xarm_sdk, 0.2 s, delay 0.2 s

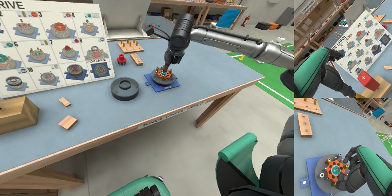R 547 -346 882, 3 1 -100, 72 -70 1, 18, tips 17 24 107, 18 69 108, 6 44 66, -10 41 59, -22 40 53. L 530 256 1114, 17 -6 -98, -92 34 -18, 96, tips 15 12 123, 21 -106 124, 4 -106 125, -13 -107 122, -28 -104 102. Base. Head -26 35. Camera 195 -39 1168, 55 -36 -75, -42 -90 12
right.set_servo_cartesian([547.3, -345.7, 882.3, 179.2, -1.5, 45.8])
right.set_gripper_position(157)
right.move_thumb(16.5, 23.7, 106.5)
right.move_index(17.6, 68.7, 107.9)
right.move_middle(6.2, 44.2, 66.4)
right.move_ring(-9.5, 40.8, 58.7)
right.move_little(-21.7, 40.3, 52.9)
left.set_servo_cartesian([530.2, 256.0, 1113.6, -169.7, 0.3, -110.1])
left.set_gripper_position(850)
left.move_thumb(15.1, 12.0, 123.1)
left.move_index(21.1, -105.7, 124.2)
left.move_middle(4.0, -106.2, 125.3)
left.move_ring(-12.5, -106.9, 121.6)
left.move_little(-28.1, -104.4, 102.2)
base.move(0.0, 0.0, 0.0)
head.move(-26.1, 35.0)

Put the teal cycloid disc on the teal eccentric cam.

right.set_servo_cartesian([547.5, -345.7, 888.9, 179.2, -1.4, 45.8])
right.set_gripper_position(150)
right.move_thumb(16.5, 24.3, 106.0)
right.move_index(16.6, 68.9, 107.9)
right.move_middle(6.2, 43.7, 73.9)
right.move_ring(-9.5, 39.7, 65.1)
right.move_little(-21.2, 39.0, 58.4)
left.set_servo_cartesian([530.4, 255.9, 1113.5, -169.7, 0.3, -110.1])
left.move_thumb(15.0, 12.0, 123.1)
left.move_middle(3.9, -106.2, 125.3)
base.move(0.0, -0.1, 0.0)
